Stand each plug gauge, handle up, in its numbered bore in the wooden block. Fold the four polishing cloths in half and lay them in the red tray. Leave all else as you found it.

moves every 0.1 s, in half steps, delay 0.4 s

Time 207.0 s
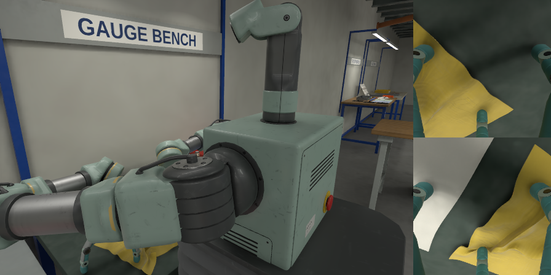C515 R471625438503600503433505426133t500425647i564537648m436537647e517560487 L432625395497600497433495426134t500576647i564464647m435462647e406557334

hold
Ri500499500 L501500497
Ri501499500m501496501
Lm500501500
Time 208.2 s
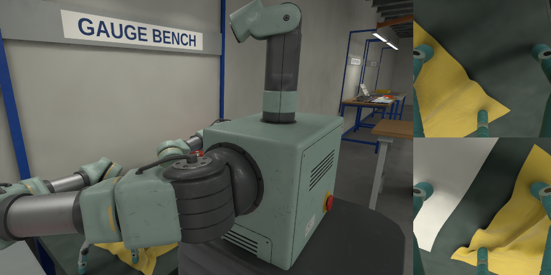C515 R472625439503600504434505425133t500425647i565536647m435538647e518560488 L431625395497600496433495426134t500576647i565463647m434463647e406557333

R504456499 L503454501
R503458501 L502456499
R503464501m499501500 L502462499
R502470499 L503472501
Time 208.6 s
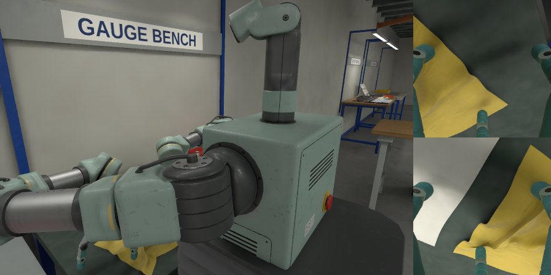C515 R472621439504600504433506426133t500425647i565537647m435535648e517556488 L431621395496600496433495426134t500576647i564463647m434462647e405554333

L503482501
hold
hold
hold
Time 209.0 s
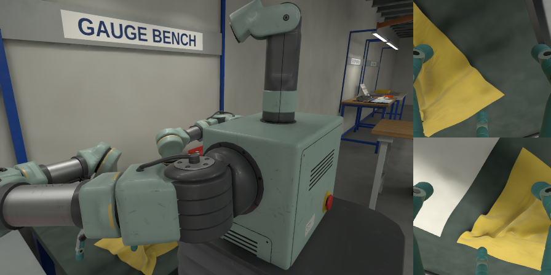C515 R472614439504600504433506426134t500425647i566538647m435537647e517552488 L431614395496600496433494426135t500576647i565463647m434462647e405550333

hold
Rt500501500i499500500 Lt500499500m501500500
R500500500t500509500i492496500m508496500 L504498499t500491500i492504500m508504500
Rt500512500i490494500m510494500 L506500498500498500500t500488500i490505500m510506500
R497502499t500510500i490494500m510494500 L509502499i490505500m510506500
R497504499t500506500i490494500m509494500 L509504499500496500500t500494500i491506500m510506500
R496504498t500504500i490494500m510494500 L509504499t500496500i490506500m510506500
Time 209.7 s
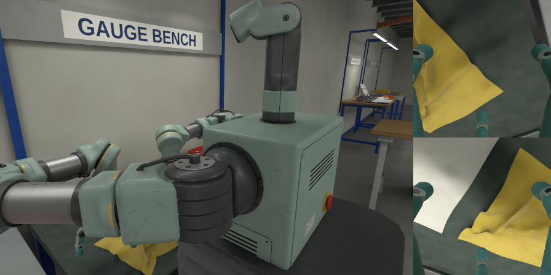C515 R472612439504600504433506426135t500425647i565538647m434538647e517551488 L431612395496600496433494426135t500575647i565463647m434462647e405549333

R497504499t500504500i490494500m510495500 L509504499500496500500t500496500i490506500m510506500
R496504498t500506500i490494500m510495500 L510504501t500494500i490506500m510506500
R497504499t500508500i490494500m510494500 L510504501500496500500t500492500i490506500m510506500
R496504498t500509500i490494500m510494500 L510504501t500491500i490506500m510506500
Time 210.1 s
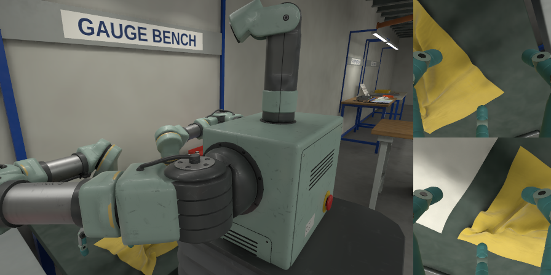C515 R471613439504600504433506426109t500437647i554531647m446531647e516551488 L432613395496600496434495425109t500563647i554469647m446469647e405549333

R497504499t500509500i496498500m505497500 L509502499498496501500t500491500i496502500m504502500
R497504499t500508500i495498500m505497500 L509502499t500492500i495502500m505502500
R497504499t500511500 L511504498498496501500t500489500i497502500
R497504499t500505499i491495498m509495498 L511504498t500498499i495503499m505503499
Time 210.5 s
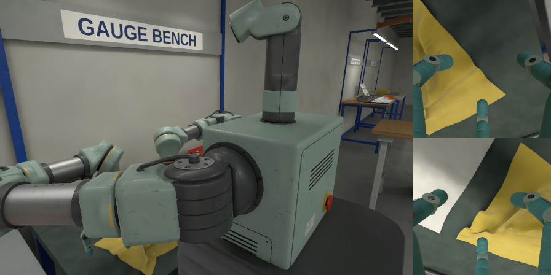C515 R470614439504600504433506426089t500443647i543525647m456526647e516552488 L433614395497600496435495424089t500558647i543475647m457475647e405550334

R497504499t500502500i499499500m502499500 L511504498500496500500t500490498i484509496m515509496
R497504499t500505499i495497499m505497499 L509504499t500496499i497502499m503502499
R496504498t500503501i503501501m497501501 L509504499t500488498i490506497m509506497
R496504498t500502500m498501500 L510504501501496502500t500501501i508496502m492496502
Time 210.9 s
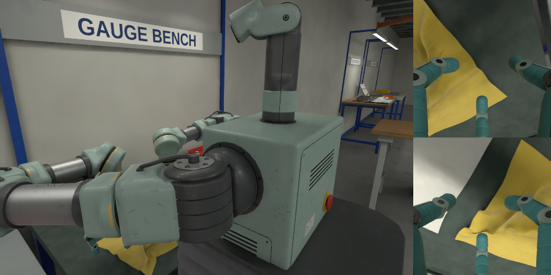C515 R469615439504600504433506426068t500455647i535520647m465521647e515552487 L434615395496600495437494423068t500545647i535479647m465479647e405551335

R496504498502500499500 L510504501t500502501m493496502
L510504501i508495502
R497504499 L509502499500498500500
R497504499 L509502499500496500500
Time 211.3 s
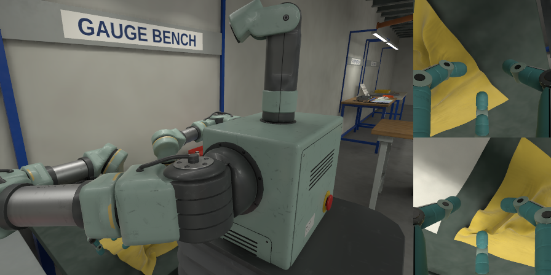C515 R469616439504600504433506426057t500461646i531518646m469518646e515553487 L435616394496600495438494422050t500537646i527485645m473485645e405552335

R496504498 L509502499
R496504498 L509504499500496500500
R496504498 L509504499
R497504499 L511504498498496501500
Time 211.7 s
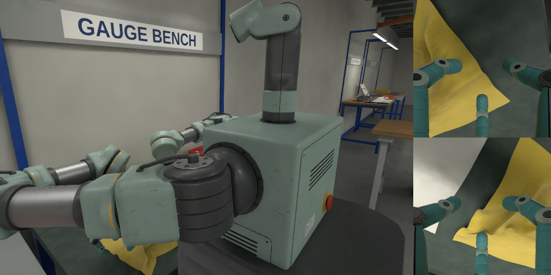C515 R468617439505600505433507426061t500461647i533519647m467519646e514553486 L436617394496600495439494421061t500538647i533481647m467481647e405553336

R497504499 L512504500
R497502499 L512504500e500502507
R497504499 L510504501500496500500e501498509
R496502498 L509504499e501500504
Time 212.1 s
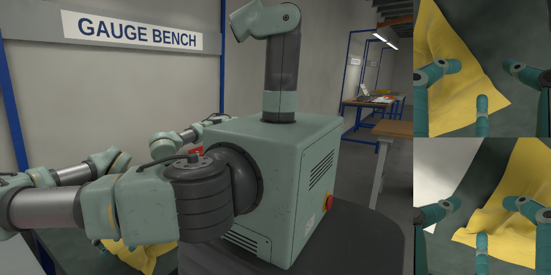C515 R467618438505600505433507426061t500461647i534519647m466519646e513554485 L437618394496600495441494420061t500538647i533481647m467481647e405554336

R496504498 L509504499500496500500
R496502498 L509504499
R499502498 L509502499
L507500500500498500500
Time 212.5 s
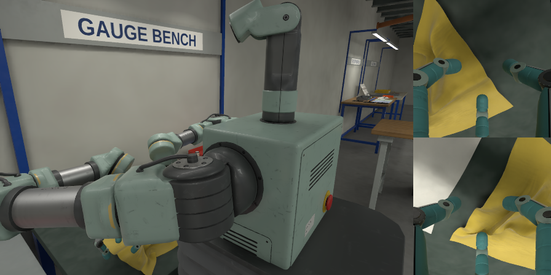C515 R466619438505600505433507426061t500461647i534519647m466519646e512554485 L438619394496600494442493419061t500538647i533481647m467481647e406554338

R502500499
hold
L502498499
L502498499
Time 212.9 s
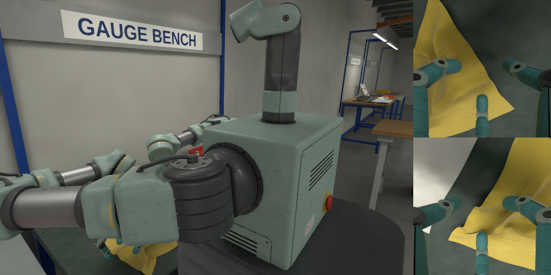C515 R465620438505600505433507426061t500461647i534519647m466519646e512555485 L439620394496600494444493418061t500538647i533481647m467481647e406555338

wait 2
R503502501 L503502501
R503506501 L503506501
R503512501 L503512498
R503516501 L503516498
R503520498 L503520498
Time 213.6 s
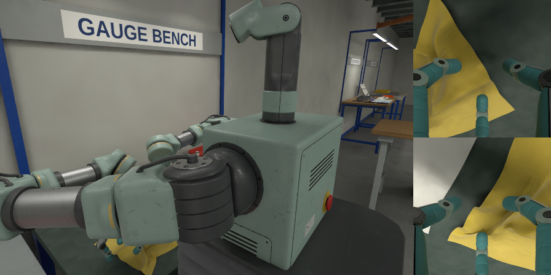C515 R465620438505600505433507426061t500461647i534519647m466519646e512555484 L440620394496600494444493417061t500538647i533481647m467481647e406555338

R503520498 L503520498
R502518499 L503518501
R502514499 L503514501
hold
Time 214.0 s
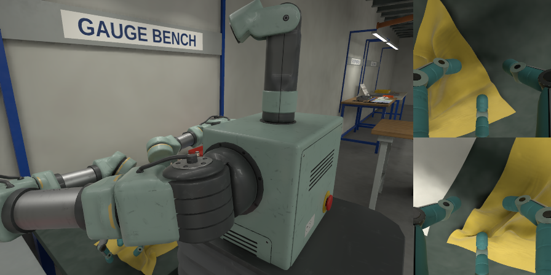C515 R465621438505600505433507426061t500461647i534519647m466519646e512556484 L440621394496600494444493417061t500538647i533481647m467481647e406556338

Ri500501500
R503504501
hold
Rm500501501 Lm499498501
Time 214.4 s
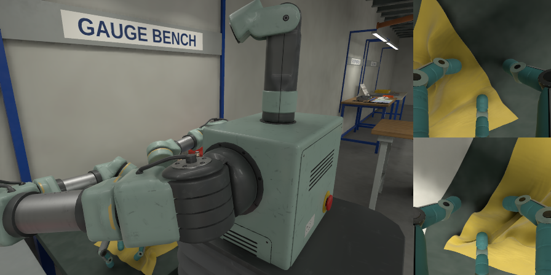C515 R465625438505600505433507426061t500461647i534519647m466519646e512559484 L440625394496600494444493417061t500538647i533481647m467481647e406559338

Ri500502501
R503504501502500499500t500505500i496499500m504499500 Lt500495500i496502500m504501500
R502504499m504498500 L503504501
R501504497t500505500m504498500 Lt500495500m504502500
R501504497t500505500m505498500 L504504502t500495500i495501500m504501500
R501504497t500505500i495499500 Lt500495500i495501500m505501500
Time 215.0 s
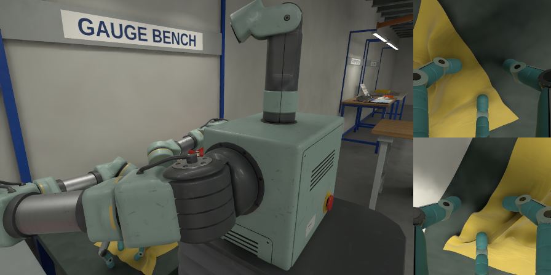C515 R465625438504600505433506426061t500461647i534519646m466519646e512559484 L440625394496600495444494417061t500538647i534481646m467482646e406559338

R501504497t500505500i499502500m501501500 L504504502t500495500i499498500m501498500
Rt500505500 L504504502t500495500
R501504497t500505500 L507504503t500495500
R499504496t500505500 Lt500495500
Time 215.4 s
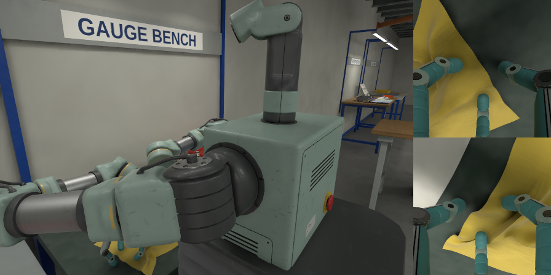C515 R464625438504600505433507426056t500467647i534517646m467517647e511559484 L440625395496600495444494417055t500532647i533483646m467483646e406559338

Rt500505500 L507504503t500495500
R499504496t500505500 L507502503t500495500
R499504496t500505500 L505502504t500495500
R498504494t500505500 L506502506t500495500i500497501
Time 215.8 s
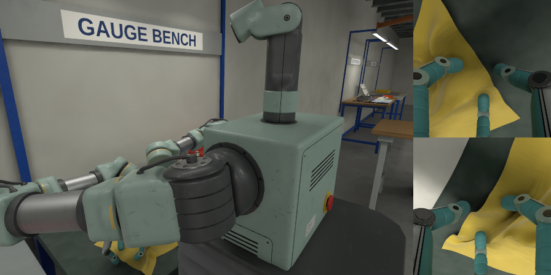C515 R464625437505600505433507426050t500474647i534516646m467516646e511559483 L440625395496600495444493417050t500525647i533484646m467484646e406559339

Rt500505500 Lt500495500
R498504494t500505500i500504501 L506502506t500495500
R498504494t500505500 Lt500495500
Rt500505500 L505504504t500495500
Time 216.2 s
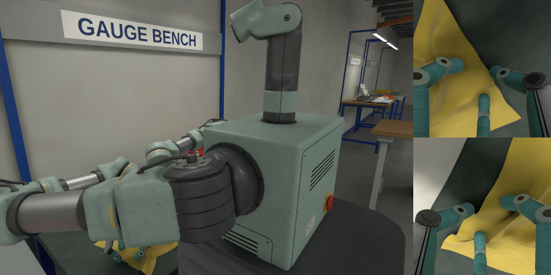C515 R464625437505600505433507426045t500480647i533515645m467515646e510559483 L441625395496600495444493417044t500519647i533484646m468485646e406559339

R498504494t500505500 L505504504t500495500
R498504494t500505500 L507504503t500495500
R498504494t500505500 L508504504t500495500
R498504494t500505500 Lt500495500m499496501
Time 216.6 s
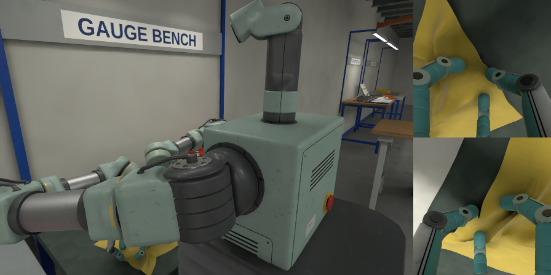C515 R463625437505600505433507426040t500487647i533515645m468514646e510559483 L441625396496600494444493417040t500513647i532485646m468485646e407559340

R498504494t500505500 L506504506t500494500
R498504494t500505500 L506504506t500498499i498497501m501497501
R498504494i499504501m501504501 L507504507t500489493i487505497m513505497
Rt500508495i488497498m513497497 Lt500480487i475512491m524513491
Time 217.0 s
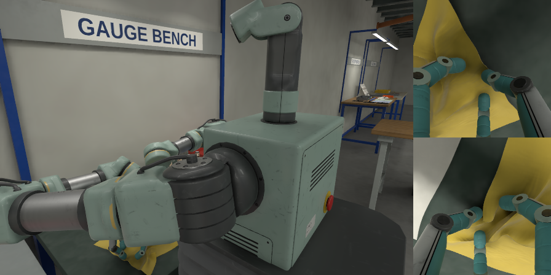C515 R463625436505600505433507426036t500492647i532514645m468514646e509559482 L441625396496600494445493417036t500508647i532486646m468485646e407559341

R499504496t500516489i476491493m524490492 Lt500478485i469515485m530516486
Rt500521484i469487486m531486485 Lt500485490i478511488
Rt500516489i475488488m522488488 Lt500491496i487507494m513507494
Rt500512493i483491491m517490491 Lt500497501
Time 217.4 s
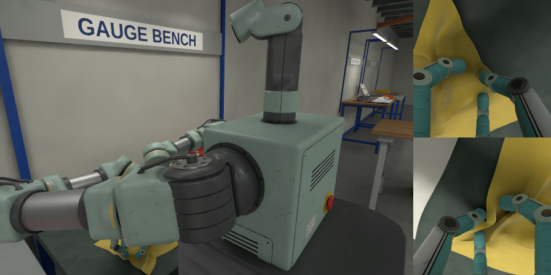C515 R462625436505600505433507426031t500498647i532514645m469514646e509559482 L442626397496600494444493417024t500500644i527487645m474486645e407559342

Ri482491491m517489491 Li492503497m508503497
Rm518488490 Lt500520514i509493509m491493509
Ri482491490m519488489 Li508493509m492493509
Li506494507m494494507
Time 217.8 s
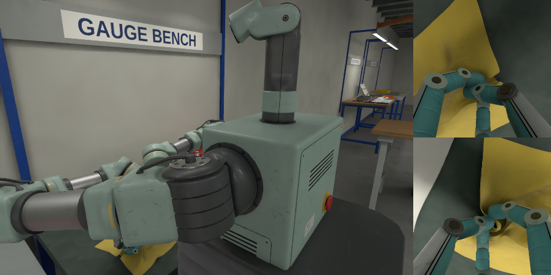C515 R462626435505600505433507426014t500510639i516508641m485510641e509559481 L442626397496600494444493417005t500481631i506498636m494498636e407560342

R502498499t500511491i481492489 Li499498503m501497503
Li497499502m502498502
Li496499501m503499501
Li495500500m505499501
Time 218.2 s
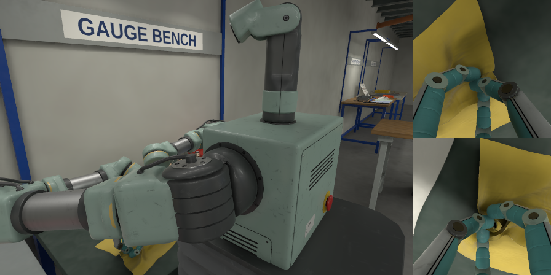C515 R462626435505600505433507426014t500510641i516507642m485510642e509559481 L442626397496600494444493417008t500490640i512496644m488496644e407560342

Li494500500
R502498499 L501502497i493500500m506499500
R502494499 L501500497i492500499m507499500
R502488499 L501494497i491500499m508500499
R502482499 L499488496i491501499m509500499
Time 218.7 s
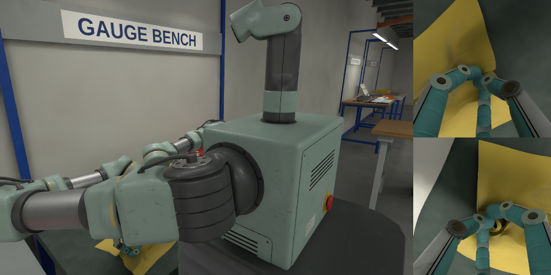C515 R462626435505600505433507426013t500510641i515506642m485510642e508559481 L442625398496600495444493417004t500495643i512497647m488498646e407559342

R502478499 L499482496i490501498m510500498
R503474501 L501474497i488500498m511500498
R503472501 L504472499t500498499i486501493m513500494
R503472501i482493490 L504470499t500489493i474508484m524506485
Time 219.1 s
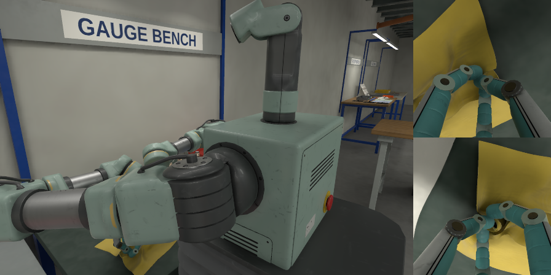C515 R462625435505600505433507426013t500510641i515506642m485510642e508559481 L442625398496600495444494417002t500496644i512499648m489499648e407559342

R503474501 L504474499t500482487i465513473m534512475
R503478501t500504497m517491490 L503478501t500481486i463514471m535513473
R502482499t500499502i491498496 L500482500t500511504i494496498m506496499
Li500490502m501490503
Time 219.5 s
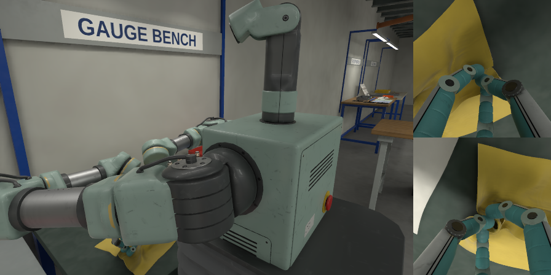C515 R462622435505600505433507426013t500510641i515505642m485510642e508557482 L442622397496600495444493417000t500498645i511501650m489501649e407557342

Lt500520511m500490502
Ri490500495m514496492 Lm502494500
Lm503494500
hold
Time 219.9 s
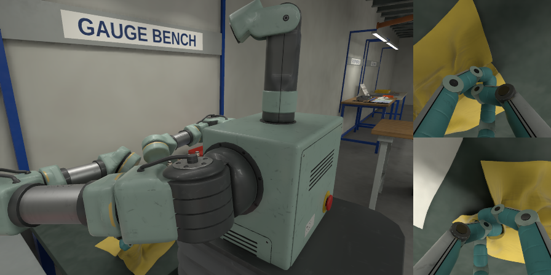C515 R462619435505600505433507426008t500520633i507499637m491502639e508554482 L442619397496600494444493417010t500481633i505509644m495509644e406555342

L504498499i496495500
Lm504495500
Li495495500m505495500
hold
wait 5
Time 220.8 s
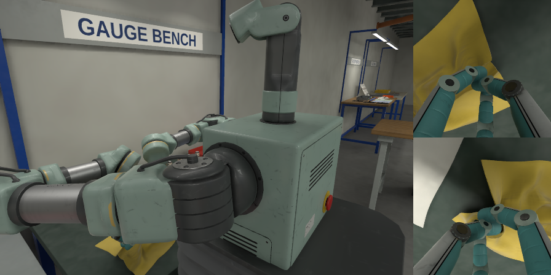C515 R462618435505600505433507426007t500520634i507498638m491501640e508554482 L442618397496600494444493417001t500493640i508504647m492503647e406555342

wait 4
Lt500511506i497497499m503497499
Lt500515507i500493500m500493500
L503496501t500533510i514485502m486485502
L503496501502500499500t500546509i527476501m477481501
Lt500544505i528480499m477481499
Li521486498m479485498
L504496499502500499500t500511498
Lt500504498
L504496499502500499500t500503499i501498500
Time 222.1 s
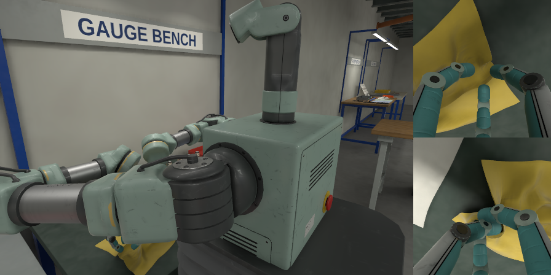C515 R462618435505600505433507426007t500520634i507498638m491501640e508554482 L442618397496600495444494417038t500529649i525487648m477490648e406555342

L504498499502500499500m499499500
hold
L504496499502500499500
hold
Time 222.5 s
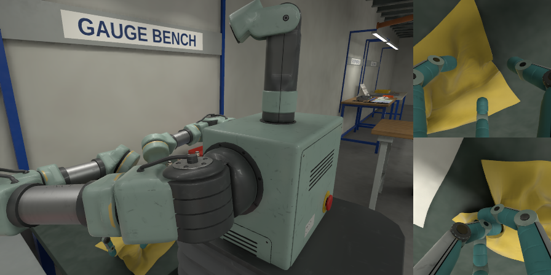C515 R462618435505600505433507426007t500520634i507498638m491501640e508554482 L442618397497600496444495417074t500545646i540478647m461478646e406555342

L504496499502500499500
hold
L503496501502500499500
L503496501
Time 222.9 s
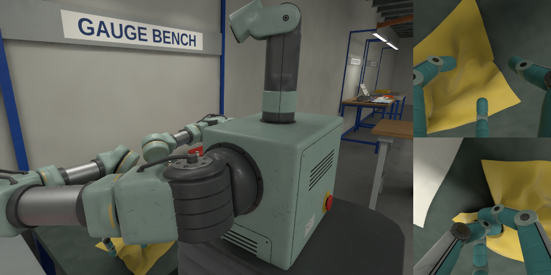C515 R462618435505600505433507426007t500520634i507498638m491501640e508554482 L443618397498600496444496417076t500546646i540477647m460477646e406555341

L503496501504500499500
hold
hold
L503496498502500499500
hold
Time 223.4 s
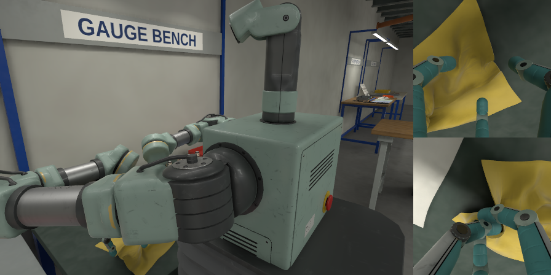C515 R462618435505600505433507426007t500520634i507498638m491501640e508554482 L443617397499600497444497417076t500546646i540477647m460477646e406556340

L504496499
L504498499502500499500
hold
L504498499502500499500
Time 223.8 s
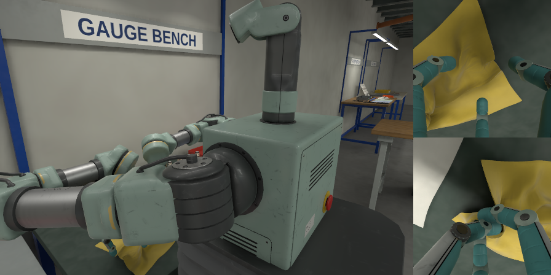C515 R462618435505600505433507426007t500520634i507498638m491501640e508554482 L443617398499600499444499417076t500546646i540477647m460477646e406556339

L504496499502500499500
hold
L504496499502500499500
L503496501502500499500
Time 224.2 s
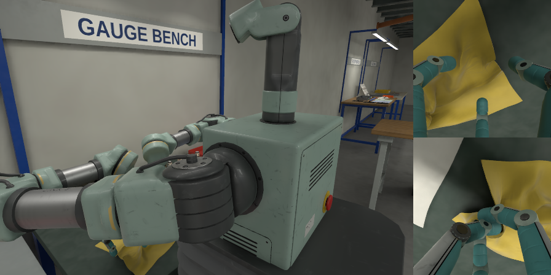C515 R462618435505600505433507426007t500520634i507498638m491501640e508554482 L443617397500600500444500417076t500546646i540477647m460477646e406556339

hold
L503496501502500499500
L504496499502500499500
hold
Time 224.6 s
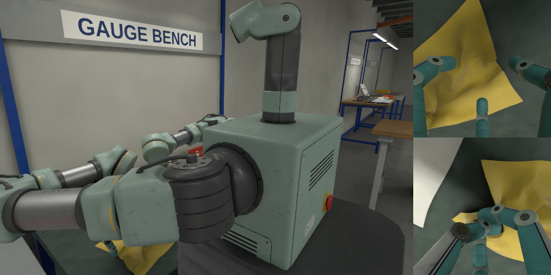C515 R462618435505600505433507426007t500520634i507498638m491501640e508554482 L443617397500600500444500417076t500546646i540477647m460477646e406556338

L504496499502500499500
hold
hold
hold
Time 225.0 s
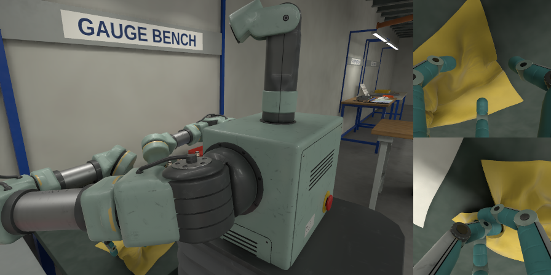C515 R462618435505600505433507426007t500520634i507498638m491501640e508554482 L444617398501600501444502417076t500546646i540477647m460477646e406557338

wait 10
L503500501500502500500
L502502503500504500500
L503506505500506500500
L502508506501508502500
L503508508501508502500
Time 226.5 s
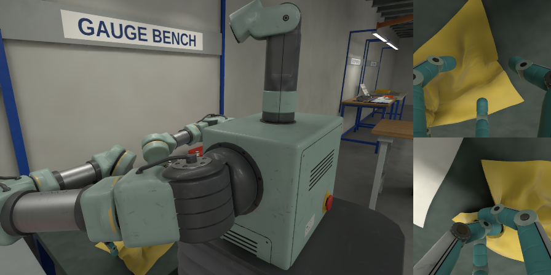C515 R462618435505600505433507426007t500520634i507498638m491501640e508554482 L444617398502600502444503417076t500546646i540477647m460477646e406557337

L503508508501508502500
L503508508500510500500
L503510508498510501500
L502510506498510501500
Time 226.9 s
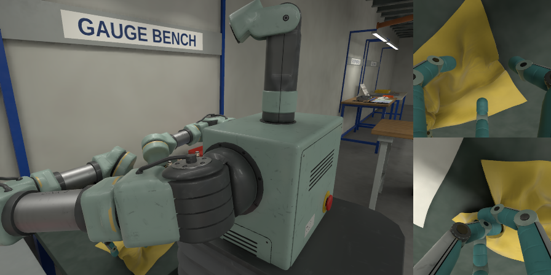C515 R462618435505600505433507426007t500520634i507498638m491501640e508554482 L444618398502600502441503419076t500546646i540477647m460477646e406557338

L502510506498510501500
L502508506500508500500
L503510505500508500500
L504512502
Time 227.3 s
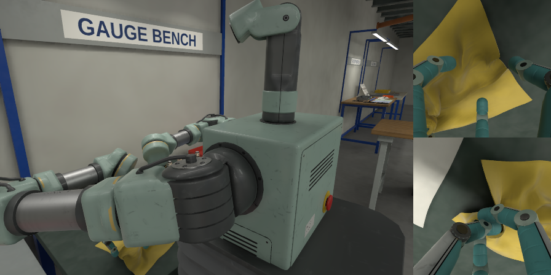C515 R462618435505600505433507426007t500520634i507498638m491501640e508554482 L444620400501600502437502422076t500546646i540477647m460477646e406558339

L504514502
L503516501
L503516501
L503514501
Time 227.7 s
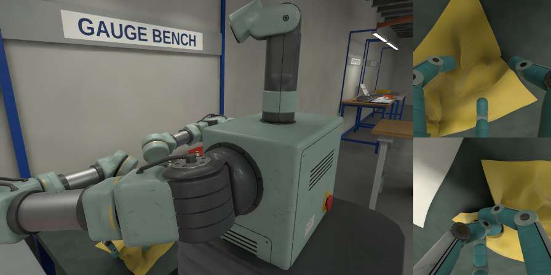C515 R462618435505600505433507426007t500520634i507498638m491501640e508554482 L444622401501600501434502425076t500546646i540477647m460477646e406559340

L503512501
hold
hold
R503498501 L502502499
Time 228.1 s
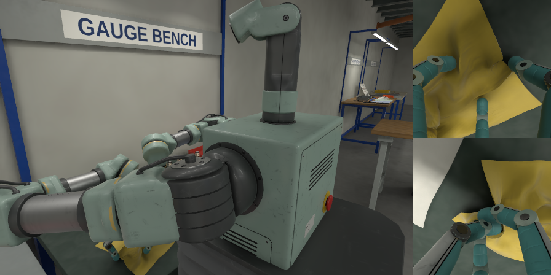C515 R462618435505600505433507426007t500520634i507498638m491501640e508554482 L444624401501600501433502426076t500546646i540477647m460477646e407560340

hold
Lt500500501
hold
Lt500492500i493504500m507504500
Lt500488500i489506500m510506500
Lt500488500m510506500
Lt500487500i489506500m511506500
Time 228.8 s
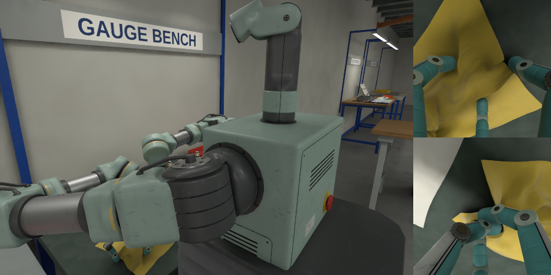C515 R462618435505600505433507426007t500520634i507498638m491501640e508554482 L444626401501600501433502426076t500546646i540477647m460477646e407561340

Lt500494500i489506500m505502500
Lt500493499i495503499m505502500
Lt500493499i495503499m503502500
Lt500496499i498501499m500501500
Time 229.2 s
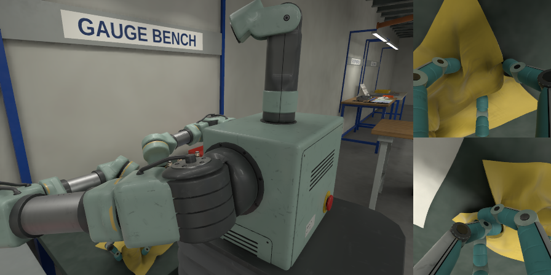C515 R462618435505600505433507426007t500520634i507498638m491501640e508554482 L444625401501600501433502426059t500538647i534480647m469482647e407561341

Lt500490497i488507496m511507496
Lt500481493i478513490m522513489
Lt500475489i472516484m529517483
Lt500483494i481511490m520511490
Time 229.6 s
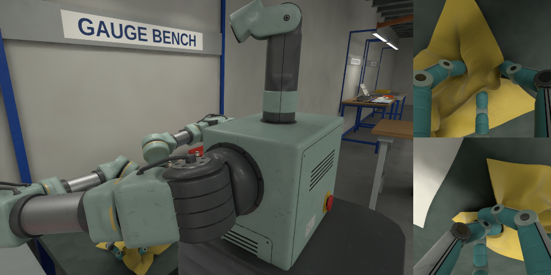C515 R462618435505600505433507426007t500520634i507498638m491501640e508554482 L444625401501600501433501426048t500533647i528484647m474485647e407561341

Lt500495500i495502500m506503499
Lt500501502i500499503m501500502
Lt500502502i501499503m499499502
Lt500501502i502498503m499499502
